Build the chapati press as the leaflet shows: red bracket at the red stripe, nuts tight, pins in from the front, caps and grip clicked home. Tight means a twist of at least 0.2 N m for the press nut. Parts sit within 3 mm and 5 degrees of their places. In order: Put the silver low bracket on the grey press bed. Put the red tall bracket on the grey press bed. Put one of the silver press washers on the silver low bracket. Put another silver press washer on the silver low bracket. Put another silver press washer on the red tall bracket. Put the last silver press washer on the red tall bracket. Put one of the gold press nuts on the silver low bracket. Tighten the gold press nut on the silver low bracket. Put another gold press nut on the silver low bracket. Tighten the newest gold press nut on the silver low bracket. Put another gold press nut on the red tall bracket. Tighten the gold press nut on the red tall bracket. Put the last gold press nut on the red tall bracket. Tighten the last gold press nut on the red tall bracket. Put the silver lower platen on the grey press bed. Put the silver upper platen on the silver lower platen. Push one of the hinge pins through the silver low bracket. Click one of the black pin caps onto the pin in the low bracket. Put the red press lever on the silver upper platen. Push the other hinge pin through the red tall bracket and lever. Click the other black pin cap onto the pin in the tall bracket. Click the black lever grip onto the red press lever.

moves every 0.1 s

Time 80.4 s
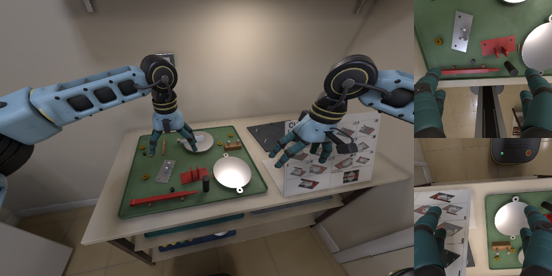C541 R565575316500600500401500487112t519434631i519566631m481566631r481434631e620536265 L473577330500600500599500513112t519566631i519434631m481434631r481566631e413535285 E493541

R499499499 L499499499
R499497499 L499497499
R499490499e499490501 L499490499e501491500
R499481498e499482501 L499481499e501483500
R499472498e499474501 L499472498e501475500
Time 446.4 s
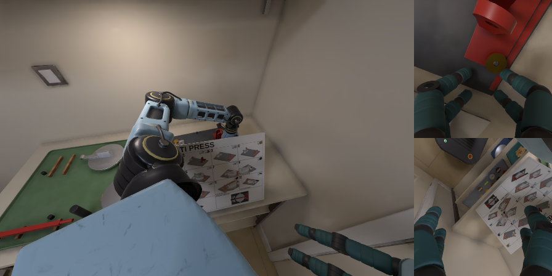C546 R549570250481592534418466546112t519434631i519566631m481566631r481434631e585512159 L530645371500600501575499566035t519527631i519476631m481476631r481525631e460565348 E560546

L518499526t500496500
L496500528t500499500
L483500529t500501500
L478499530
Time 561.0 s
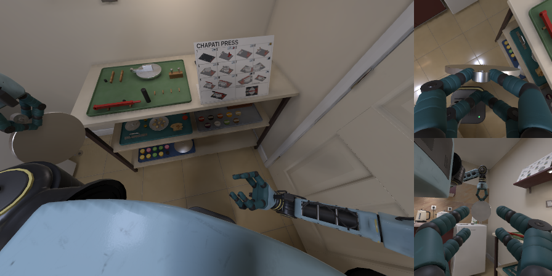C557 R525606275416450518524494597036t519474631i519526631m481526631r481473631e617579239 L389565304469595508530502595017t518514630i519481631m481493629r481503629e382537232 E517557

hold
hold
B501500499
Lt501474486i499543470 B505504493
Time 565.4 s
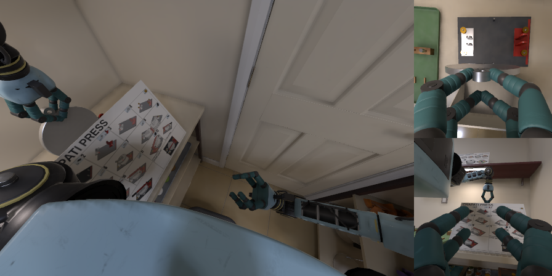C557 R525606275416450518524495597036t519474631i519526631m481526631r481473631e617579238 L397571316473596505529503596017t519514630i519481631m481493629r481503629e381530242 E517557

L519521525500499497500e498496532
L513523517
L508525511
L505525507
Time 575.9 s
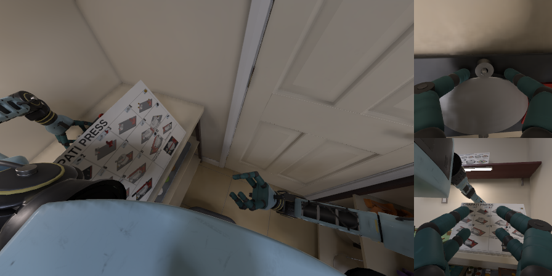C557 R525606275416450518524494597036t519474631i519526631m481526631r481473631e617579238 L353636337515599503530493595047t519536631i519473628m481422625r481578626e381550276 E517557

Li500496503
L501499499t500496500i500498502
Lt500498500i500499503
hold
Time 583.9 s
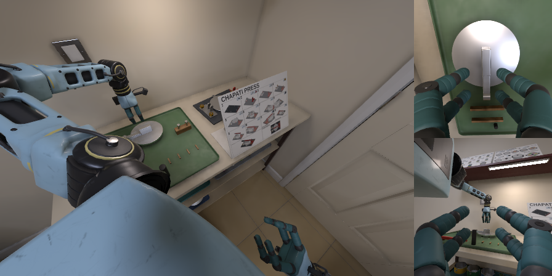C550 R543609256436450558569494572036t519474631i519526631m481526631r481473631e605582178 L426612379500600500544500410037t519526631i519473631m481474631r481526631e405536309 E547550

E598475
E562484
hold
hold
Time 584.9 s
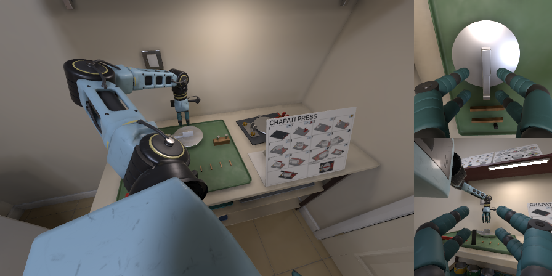C546 R548610242454450573586494550036t519474631i519526631m481526631r481473631e586583150 L470615393500600500518500402037t519526631i519473631m481474631r481526631e431537331 E563546

L509542494500496500500
L505543496
L502535498
L500525498
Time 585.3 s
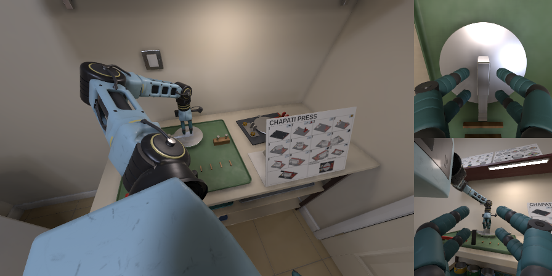C546 R548610242454450573586495550036t519474631i519526631m481526631r481473631e586583150 L472629392500600499521499402037t519526631i519473631m481474631r481527631e434540335 E563546

L499513498
hold
hold
hold
hold
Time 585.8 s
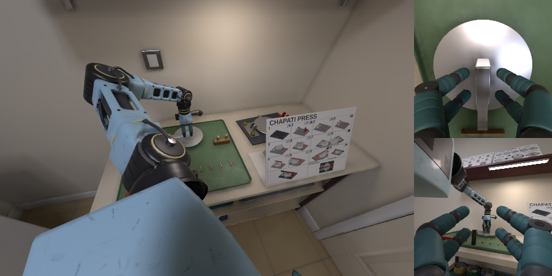C546 R548610242454450573586494550036t519474631i519526631m481526631r481473631e586583150 L472632392500600500521500402037t519526631i519473631m481474631r481527631e435541336 E563546

L500499499
hold
L501499500
hold
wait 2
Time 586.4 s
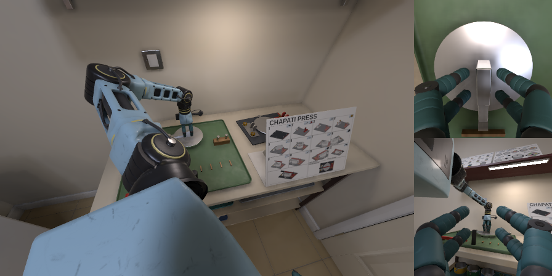C546 R548610242454450573586494550036t519474631i519526631m481526631r481473631e586583150 L473632392500600500521500402037t519526631i519473631m481474631r481527631e435541336 E563546

hold
Lt500495500i500505500m500505500r500496500
hold
Lt500495500i500505500r500496500
Lt500495500i500505500m500505500r500496500
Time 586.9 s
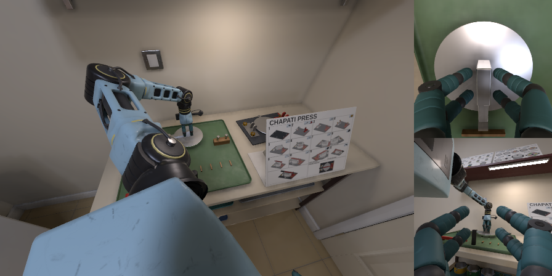C546 R548610242454450573586494550036t519474631i519526631m481526631r481473631e586583150 L473632392500600500521500402027t519521631i519478631m481478631r481523631e435541336 E563546

Lt500495500i500505500m500505500r500496500
Lt500495500i500505500r500496500
Lt500495500i500505500m500505500r500496500
Lt500500499i500505500m500504500r500496500
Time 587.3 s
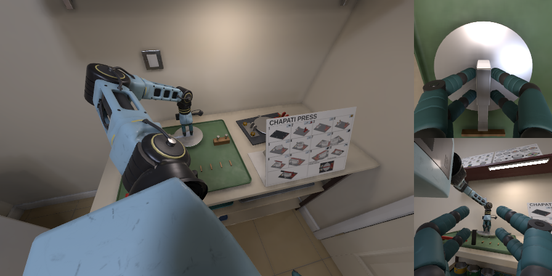C546 R548610242454450573586494550036t519474631i519526631m481526631r481473631e586583150 L473632392500600500521500402018t519517632i519483631m481483631r481518631e435541336 E563546

L499499499t500501499i500505500m500504500r500496500
Li500500499m500499500r500496500
Lt500487496i500516493m500516494r500485494
Lt500476489i500532481m500531482r500469483
Lt500469483i500542469m500542470r500459471
hold
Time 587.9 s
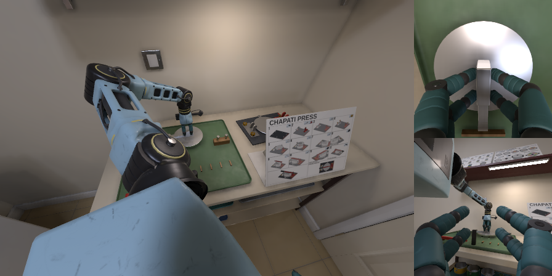C546 R548610242454450573586494550036t519474631i519526631m481526631r481473631e586583150 L472632392500600500521500402013t519515630i519486630m481486630r481515630e435541336 E563546

hold
Lm500540471
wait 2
L499492499
L499483499
L500467499
L501453497
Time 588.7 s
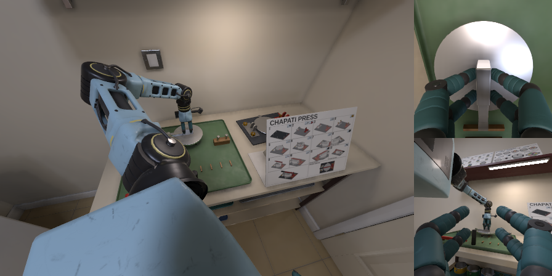C546 R548610242454450573586495550036t519474631i519526631m481526631r481473631e586583149 L472627392500600500521500402013t519515630i519486630m481486630r481515630e434540334 E563546

L504441496e489492488
L510440493500499500500e491492489
L523447488500498500500
L537457482500496500500
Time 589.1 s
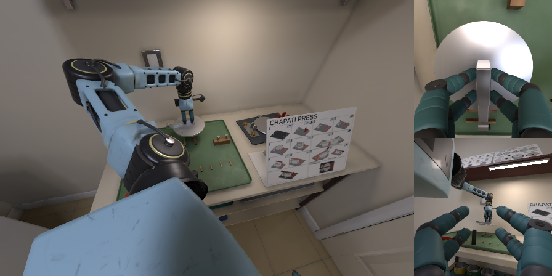C546 R548610242454450573586494550036t519474631i519526631m481526631r481473631e587583150 L477609390500600500523500403013t519515630i519486630m481486630r481515630e431537331 E563546

L549465477500496500500
L555469473500495500500
L557470471500495500500
L554472473500495500500
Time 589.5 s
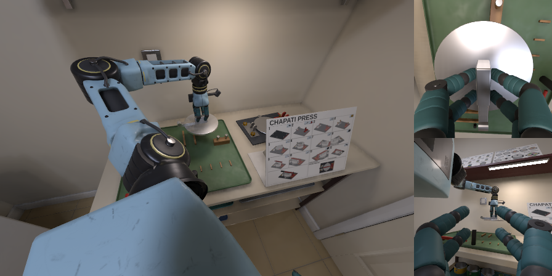C546 R548610242454449573586495550036t519474631i519526631m481526631r481473631e586583150 L495599382499600501528501404013t519515630i519486630m481486630r481515630e434537334 E563546

L538479480
hold
L506495495
hold
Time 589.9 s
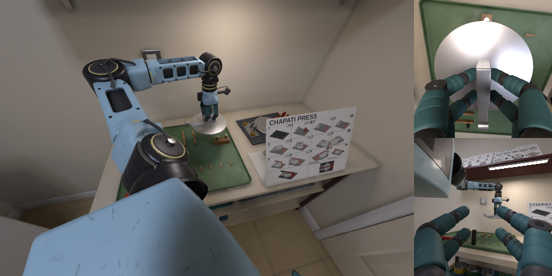C546 R548610242454450573586495550036t519474631i519526631m481526631r481473631e586583150 L502596378499600500530500405013t519515630i519486630m481486630r481515630e437539337 E563546

hold
hold
L500496498 B502500500
B507498500
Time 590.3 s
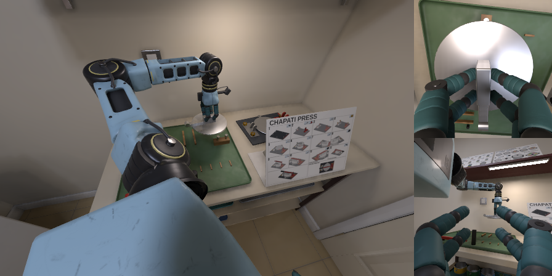C546 R548610242454450573586494550036t519474631i519526631m481526631r481473631e586583150 L502596378500600500530500405013t519515630i519486630m481486630r481515630e438539337 E563546

B514496500
B522494500
B529493500
B536491500
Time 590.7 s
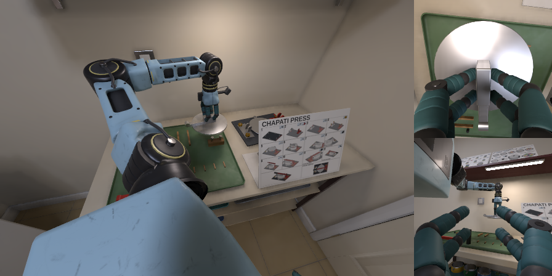C546 R548610242454450573587494550036t519474631i519526631m481526631r481473631e585583149 L503596378500600500530500405013t519515630i519486630m481486630r481515630e436539337 E563546

L501498499 B543489499
B549487499
B554486500
B558485500
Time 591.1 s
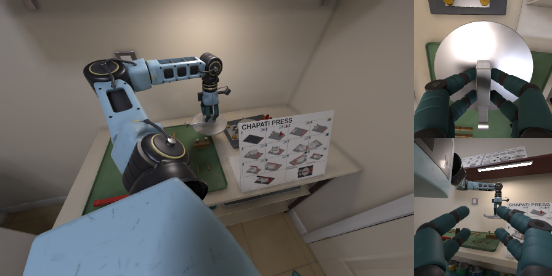C546 R548610242454450573586494550036t519474631i519526631m481526631r481473631e583583149 L503596378500600500530500405013t519515630i519486630m481486630r481515630e435539337 E563546

B561484500
B564483499
B566483499
B567482499
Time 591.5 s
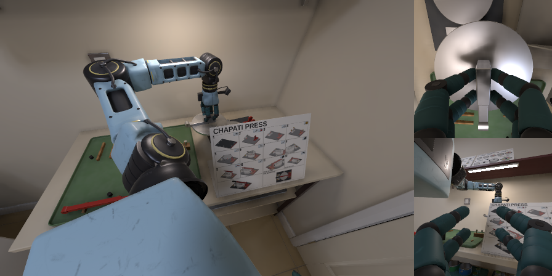C546 R548610242454450573586495550036t519474631i519526631m481526631r481473631e583583149 L503596378500600500530500405013t519515630i519486630m481486630r481515630e434539337 E563546

B567482500
B566483500
B564484500
B561484500
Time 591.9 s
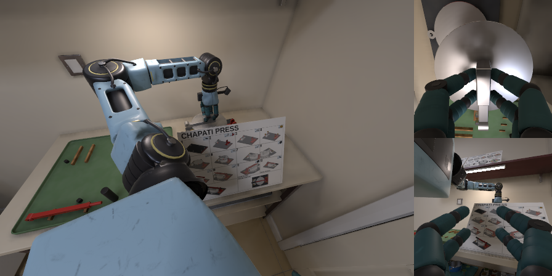C546 R548610242454450573586495550036t519474631i519526631m481526631r481473631e583583149 L502596378500600500530500405013t519515630i519486630m481486630r481515630e434539337 E563546

B557485500
B552486499
B547488499
B542489500
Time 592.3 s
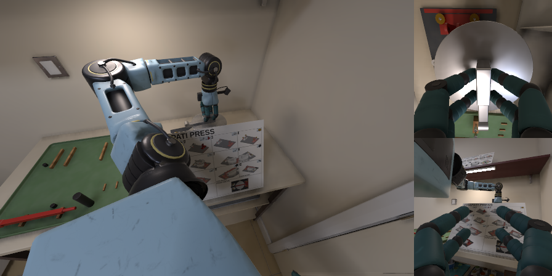C546 R548610242454449573586495550036t519474631i519526631m481526631r481473631e583583149 L502596378500600500530500405013t519515630i519486630m481486630r481515630e434539337 E563546

B536491500
B528493500
B521495500
B513496500
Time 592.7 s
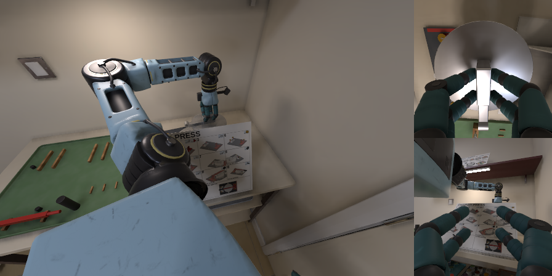C546 R547610242454450573586495550036t519474631i519526631m481526631r481473631e584583149 L502596378500600500530500405013t519515630i519486630m481486630r481515630e435539337 E563546

hold
hold
hold
hold
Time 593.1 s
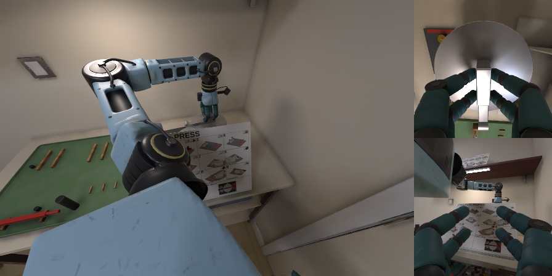C546 R548610242454450573586494550036t519474631i519526631m481526631r481473631e587583150 L502596378500600500530500405013t519515630i519486630m481486630r481515630e438539337 E563546

hold
hold
hold
hold
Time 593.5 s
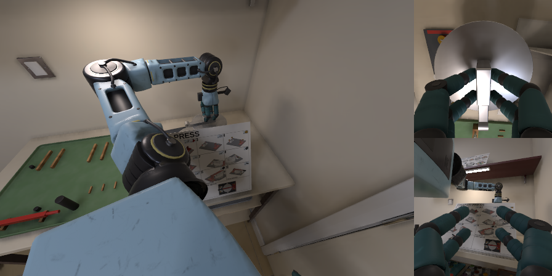C546 R548610242454450573586495550036t519474631i519526631m481526631r481473631e586583149 L502596378500600500530500405013t519515630i519486630m481486630r481515630e437539337 E563546

L484503505
L470510513
L458516519
L453517521
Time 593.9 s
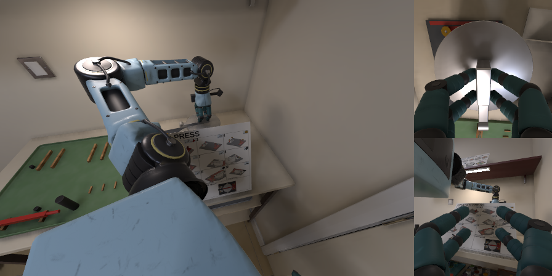C546 R548610242454450573586495550036t519474631i519526631m481526631r481473631e586583150 L493601383500600500530500405013t519515630i519486630m481486630r481515630e435537335 E563546

L453516521
L455517520
L464522515
L474528511
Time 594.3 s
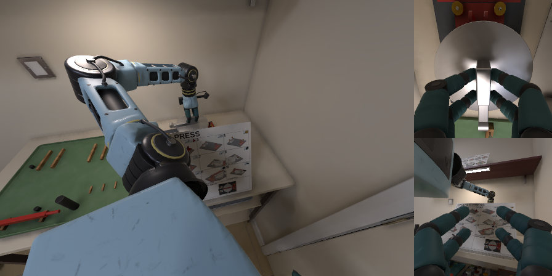C546 R548610242454450573586494550036t519474631i519526631m481526631r481473631e586583150 L479609390500600500530500405013t519515630i519486630m481486630r481515630e432535332 E563546

L485533505
L494535501
L498531498
L500525497
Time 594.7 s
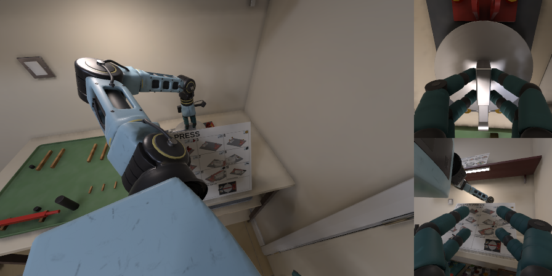C546 R548610242454450573586495550036t519474631i519526631m481526631r481473631e586583149 L477621391500600500530500405013t519515630i519486630m481486630r481515630e434537333 E563546

L500514497
hold
hold
L500496498500500501500
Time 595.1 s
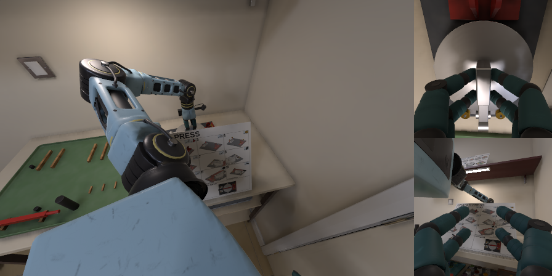C546 R548610242454450573586494550036t519474631i519526631m481526631r481473631e586583149 L477624391500600500530500405013t519515630i519486630m481486630r481515630e434538334 E563546

Li500541470m500540470r500461473
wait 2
L499497498
hold
L499498499
